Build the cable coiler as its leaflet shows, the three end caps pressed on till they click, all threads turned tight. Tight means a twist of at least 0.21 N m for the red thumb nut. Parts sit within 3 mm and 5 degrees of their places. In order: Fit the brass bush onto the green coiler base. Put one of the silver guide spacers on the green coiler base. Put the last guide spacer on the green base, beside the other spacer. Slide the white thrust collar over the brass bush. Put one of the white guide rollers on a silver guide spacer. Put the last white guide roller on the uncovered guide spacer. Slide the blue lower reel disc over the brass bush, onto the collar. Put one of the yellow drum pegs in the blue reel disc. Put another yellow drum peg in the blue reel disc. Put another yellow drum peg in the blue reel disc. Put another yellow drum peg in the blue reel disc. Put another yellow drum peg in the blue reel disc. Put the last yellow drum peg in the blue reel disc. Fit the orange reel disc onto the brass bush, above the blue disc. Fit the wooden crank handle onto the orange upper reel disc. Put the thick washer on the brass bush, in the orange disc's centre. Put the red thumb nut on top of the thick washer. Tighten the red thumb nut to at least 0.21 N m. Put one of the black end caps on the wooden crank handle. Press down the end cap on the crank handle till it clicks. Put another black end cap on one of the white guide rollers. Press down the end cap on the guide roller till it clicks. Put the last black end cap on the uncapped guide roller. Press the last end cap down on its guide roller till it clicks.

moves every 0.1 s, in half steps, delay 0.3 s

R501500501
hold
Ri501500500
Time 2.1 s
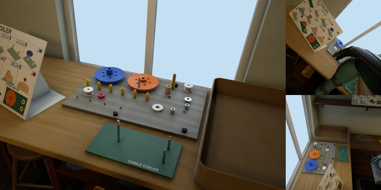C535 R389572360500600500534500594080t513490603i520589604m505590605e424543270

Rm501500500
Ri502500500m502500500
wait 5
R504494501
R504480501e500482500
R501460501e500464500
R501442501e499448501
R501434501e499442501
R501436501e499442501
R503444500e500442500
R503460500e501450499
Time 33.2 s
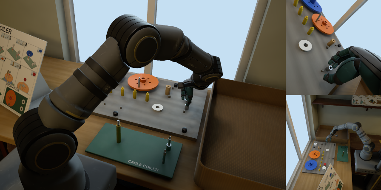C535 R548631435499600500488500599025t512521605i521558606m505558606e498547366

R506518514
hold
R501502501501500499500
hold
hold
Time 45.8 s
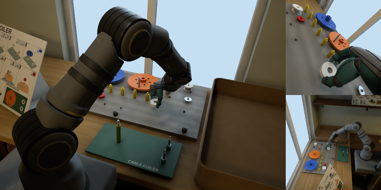C535 R518636438488599500477497597037t513514604i520563606m506563605e493543366

R416454397499454501500
R416460394499454501500
R417468396499456501500
R420476399499460501500
R429490412499468501500
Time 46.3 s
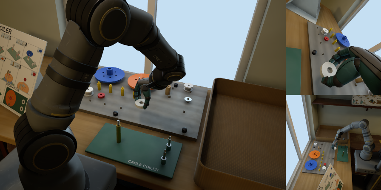C535 R503624420489599497451497587037t513514604i520563606m506563605e482531355

R445504433499478501500
R464512457
hold
hold
R500502497499498501500
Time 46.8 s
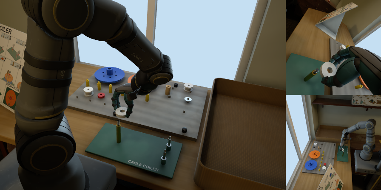C535 R489620401490599495432497573037t513514604i520563606m506563605e469525346

hold
hold
hold
R501506499
R503512497501500501500
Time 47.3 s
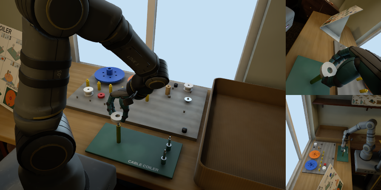C535 R486622398490599494430497571037t513514604i520563606m506563605e468525346

R503520497
R501526499500500500500
R499528504494500494500
R496524507487500488500t502507499m499496499
R496518507487500488500
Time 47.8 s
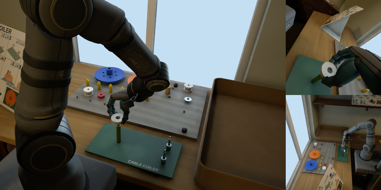C535 R486624398489599494430497571037t513514604i520563606m506563605e469525346

R496512504488500489500
R499510501
hold
R503506500
Rt499507499
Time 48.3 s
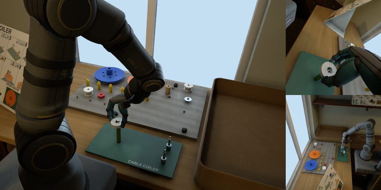C535 R486628398495599487430506571037t514513604i520563606m505563605e470526348

R506502497
R506502497501500501500
R506502497504500504500
R504502498509500508500
R503502500512500511500
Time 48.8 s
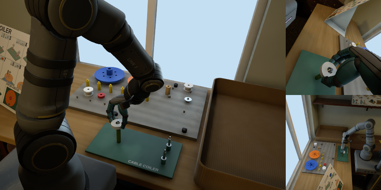C535 R486629398496599487430507571037t513513604i520563606m505562605e470526348

R503504500513500512500
hold
R500502500506500506500
hold
hold
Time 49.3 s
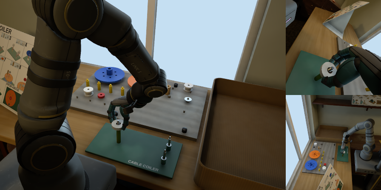C535 R487630398490599493430498571037t513513604i520563606m505562605e473527348

hold
R501508501496500504500
R501516501492500509500
R503528503488500513500
R503536503486500514500
R503548503488500513500
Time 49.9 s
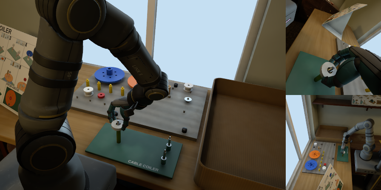C535 R486630398489599494430496571037t513513604i520563606m505562605e474527349

R501558501490498510500
R501562501
R501562501
R501552501499500501500
R500538500t500505499m500497499
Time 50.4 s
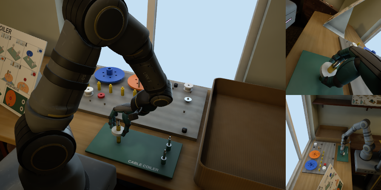C535 R487637398480597486430496571037t513513604i520563606m505562605e483532354

R500522500t500502500i500499500m500499500
Rt500499500i500501500m500501500
Rt500499500i500502500m500502500
Rt500498500i500502500m500503500
Rt500497500i500503500m500503500
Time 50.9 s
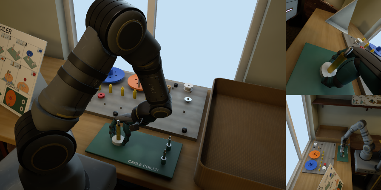C535 R487647398479596484430496571037t513513604i520563606m505562605e490537358

Rt500494500i500507500m500508500
Rt500493500m500508500
Rt499493500m500508500
Rt499494500i500501500m500502500
hold
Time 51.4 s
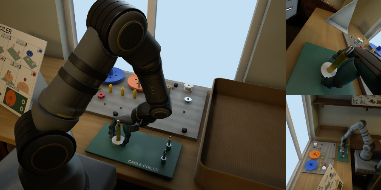C535 R487647398479597485430496571044t513511604i520567606m505566605e491537358

Rm500498500
R501502501500500500500
Rt499498500
hold
Rt499502500
Rt499507500i499498500m500497500
R501498499t500508500i499497500
R501484501t500508500m500497500
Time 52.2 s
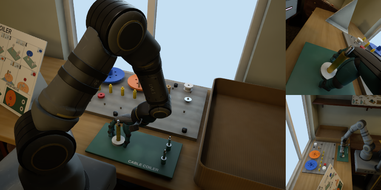C535 R487647398479597484430496571054t513505604i520571606m505571605e490537358

R500462506500502500500t500506500
R499432518500508497500t499497500i501502500m500502500
R498410537501514496500t499496500i501502500m500502500
R490402562503522491500
R484406587504528490500
R471422605504530490500
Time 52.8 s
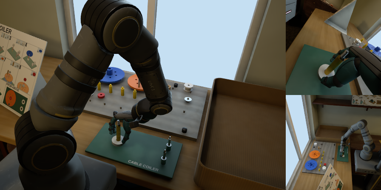C535 R487643399479597485431497572044t513512604i520569606m505569605e487535356

R463440617504530490500
R453456624504532490500
R443470626504532490500
R435484626505532489500
R429494623505532489500
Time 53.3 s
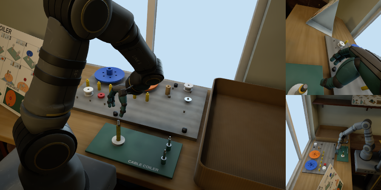C535 R483626415484598489444499583049t513508604i520570606m505570605e475528353

R423504621505534489500
R419514619505534486500
R415524615505536486500
R413534608505538486500
R415544601507536487500
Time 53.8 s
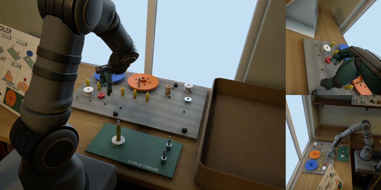C535 R471623439489599494462501593049t513508604i520570606m505570605e471529359

R421552588507532487500
R439554566507522490500
R459550543504514493500
R478536523
hold
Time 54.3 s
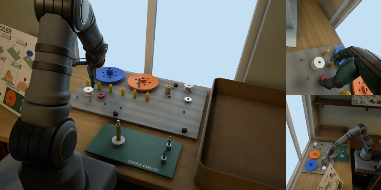C535 R455629460497600498486502599049t513508604i520570606m505570605e462534373

hold
hold
hold
hold
hold
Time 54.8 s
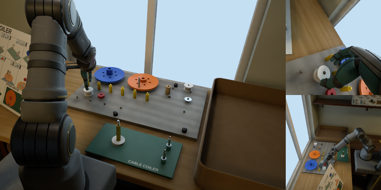C535 R450636465500600500492500600049t513508604i520570606m505570605e455539380

R504500498
hold
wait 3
R501514499
R501528499t500503500i500498500m500497500
R501536499t500505500i500496500m500495500
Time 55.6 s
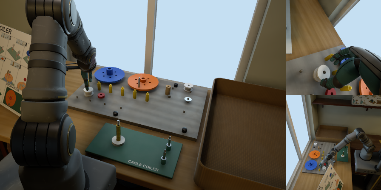C535 R450636465500600500492500600049t513508604i520570606m505570605e455539380

R503534497t500505500i500496500
R501522499t500505500i500495500m500495500
Rt500504500i500495500m500495500
Rt500504500i500494500m500495500
Rt500504500i500494500m500495500
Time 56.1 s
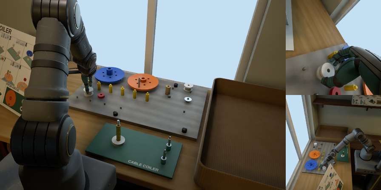C535 R450641465500600500492500600041t513513605i520567606m505566605e456541382

Rt500499500i500494500m500501500
Rt500502500i499498500m500499500
Rt500507499i499497499m500498499
Ri499498499
R503498500t501506499
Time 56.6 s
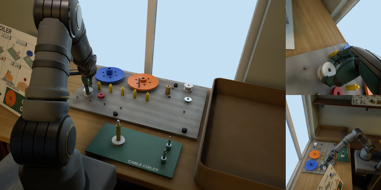C535 R450642465500600500492500600034t513514605i521560606m505562605e457541383

R503484500m500498500
R507466498i500496500m500497500
R521444490t501506499i500496499
R542430479500502500500
R571426463500506500500t500506499
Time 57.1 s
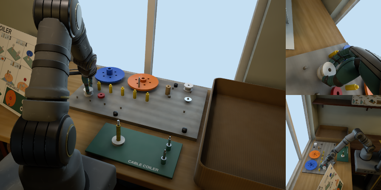C535 R450641465500600500492500600033t513515604i520561606m505562605e457541382

R595432450500510500500
R613444439500510500500
R623456432500512500500t501507499m500497499
R626466426500512500500t501508499
R626474424499512499500i499496500e528478441
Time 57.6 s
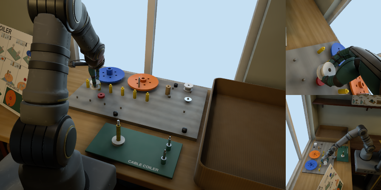C535 R461629460500600500495500600033t513515604i520560605m505561605e459534373

R623480418499510499500e521482446
R621486414500510500500
R618490408499510501500
R615492403500510500500
R611496399500510500500
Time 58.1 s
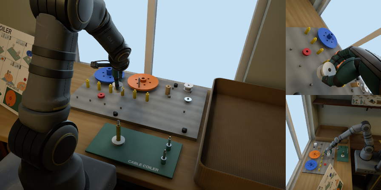C535 R485623445500600500503500600032t513516604i520561606m505561605e467529361

R607496394500510500500
R599500390500510500500
R595502386497510500500
R589506381499510499500
R582508377497510500500
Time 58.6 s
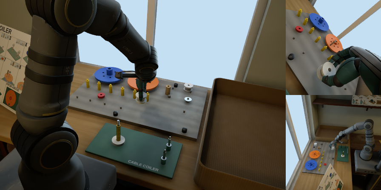C535 R507621426500600501509499600032t513516604i520561606m505561605e469526352

R574514377500510500500
R562520383
R546526403500506500500
R531528430
R516522460
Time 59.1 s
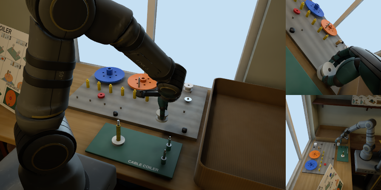C535 R523623402500600500516500599032t513516604i520561606m505561605e470526346

hold
hold
R501502499
hold
hold
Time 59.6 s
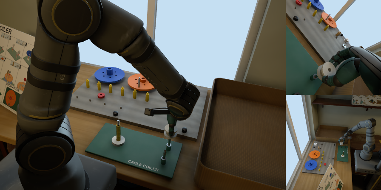C535 R528627391500600500518500598032t513516604i520561606m505561605e474526345

hold
hold
hold
R499500501
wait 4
R501504501496500502500
R500508503493500502500
R500514506489500503500
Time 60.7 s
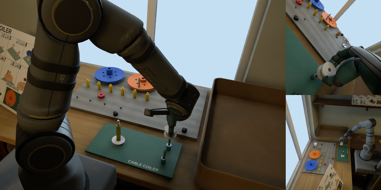C535 R528627391500600500518500598032t513516604i520561606m505561605e474526345

R502516507486500503500
R502516507486500503500
R503514506489500500500
hold
R500506500
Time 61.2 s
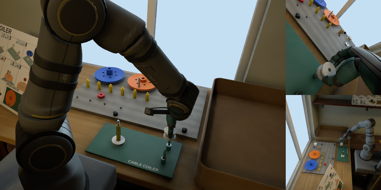C535 R528629391498600494518506598032t513516604i520561606m505561605e475527346

R500504497
hold
R498502496506500500500
R498502496511500500500
R498504496516500498500
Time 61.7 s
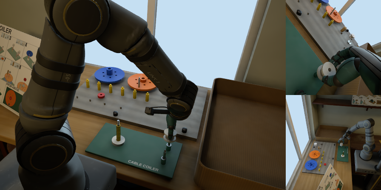C535 R528631391499600490518510598032t513516604i520561606m505561605e476527347

R501504496517500497500
hold
R501502499507500498500
hold
hold
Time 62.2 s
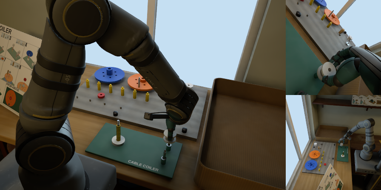C535 R528632391500600498518502598032t513516604i520561606m505561605e477527346

hold
hold
R501514501
R501528501
R501534501
R500532500t500505499i500496499
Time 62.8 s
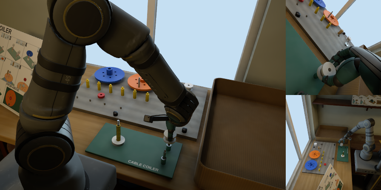C535 R528632391500600500518500598032t513516604i520561606m505561605e477528346

R499520501t500502500i500499500m500499500
Rt500499500i500501500m500501500
Rt500499500i500502500m500502500
R500502500t500498500i500502500m500502500
Rt500498500i500503500m500503500
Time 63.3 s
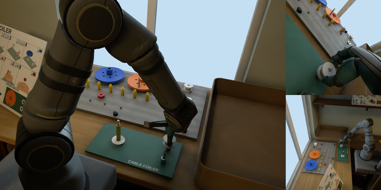C535 R528637391500600500518500598034t513515604i520561606m505561605e481529347

Rt500495500i500507500m500506500
Ri500507500
Rt500498500
hold
hold
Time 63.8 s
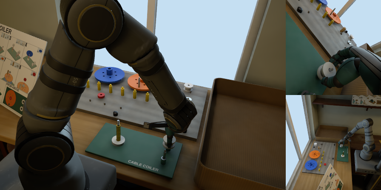C535 R528638391500600500518500598043t512511604i520566606m505567606e481529347

Ri500500499
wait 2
R501482501
R502466504
R506452517
R514452535501504501500t500499500m500501500
R528458566503512503500
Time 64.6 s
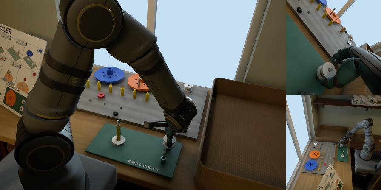C535 R528637391500600500518500598047t512510604i520570605m505569605e481529347

R540468594506520506500m500501500
R549478616509530505500
R554484629510538507500
R554490635511542508500
R553492636511544508500
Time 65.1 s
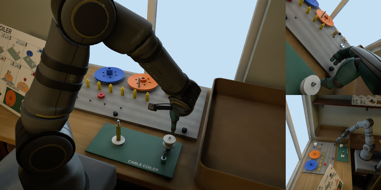C535 R532629401498600502524499597048t512509604i520570605m505570605e478528348

R551496637513544510500
R548498638513546510500
R547502639514546508500
R545506638513548507500
R543508638513548507500
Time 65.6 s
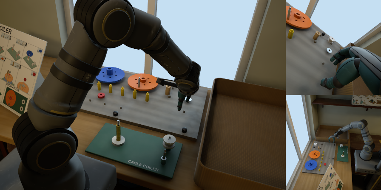C535 R542627427494599509550495586048t512509604i520570605m505570605e485534359

R543510638511548508500
R540512635513548510500
R538516634513548507500
R535520628513546507500
R530526620510540504500
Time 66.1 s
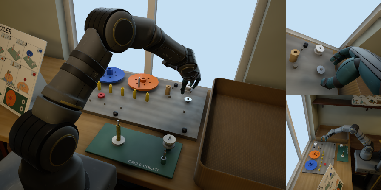C535 R551628453491598520575493566048t512509604i520570605m505570605e485546378

R521532597509528503500
R510536571
R504530542
hold
hold
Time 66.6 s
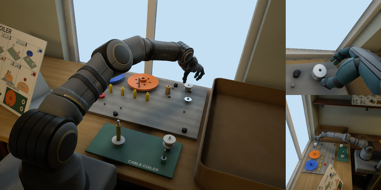C535 R558632476493596528590494543048t512509604i520570605m505570605e484572395

hold
hold
R501500499
R501502499
R501510499
R501522499
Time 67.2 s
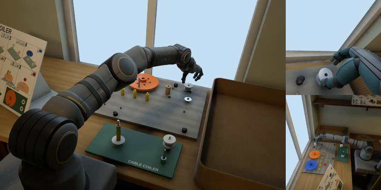C535 R558635480494595529591493542048t512509604i520570605m505570605e487582395

R501530499
R500532500t500503500i500497500m500497500
R500530500t500505500i500495500m500495500
R500524500i500495500m500495500
R500514500t500505500i500495500m500495500
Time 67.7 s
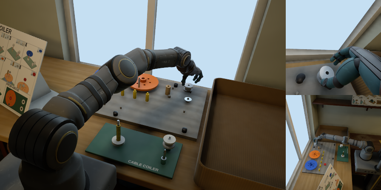C535 R558639480494595530590493542048t512509604i520570605m505570605e487584395

Rt500504500i500495500m500495500
Rt500504500m500495500
Rt500499500i500501500m500495500
Rt500502499i499500500m500499499
Rt501507499i499498500m500498499
